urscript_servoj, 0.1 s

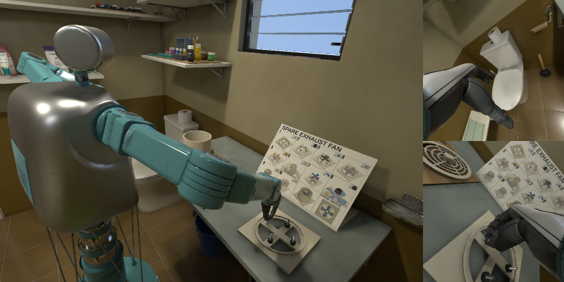R joints 75 95 -99 97 86 -23 2, 410 -541 56, 0 0 -100, 100 4 0, 8, tips 15 34 124, 24 57 126, 6 58 125. L joints 28 112 -45 136 45 -49 86, 365 446 157, 0 0 -100, -91 -42 0, 96, tips 15 12 123, 21 -106 124, 4 -106 125. Torso joints 317. Base. Camera -194 -767 627, 69 59 -42, 66 -75 4
servoj([1.3147, 1.6545, -1.7209, 1.6969, 1.5091, -0.4004, 0.0339]) # right
rq_move(234) # right
set_thumb([0.015, 0.034, 0.124]) # right
set_index([0.024, 0.057, 0.126]) # right
set_middle([0.006, 0.058, 0.125]) # right
servoj([0.4913, 1.9482, -0.7835, 2.3749, 0.7916, -0.8466, 1.4941]) # left
rq_move(0) # left
set_thumb([0.015, 0.012, 0.123]) # left
set_index([0.021, -0.106, 0.124]) # left
set_middle([0.004, -0.106, 0.125]) # left
set_torso([0.317])
set_base([0.000, 0.000, 0.0000])

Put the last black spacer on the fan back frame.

servoj([1.2966, 1.6356, -1.7363, 1.6773, 1.5071, -0.3666, 0.0366]) # right
rq_move(255) # right
set_thumb([0.016, 0.051, 0.118]) # right
set_index([0.022, 0.047, 0.122]) # right
set_middle([0.006, 0.050, 0.121]) # right
servoj([0.4909, 1.9473, -0.7823, 2.3746, 0.7923, -0.8477, 1.4935]) # left
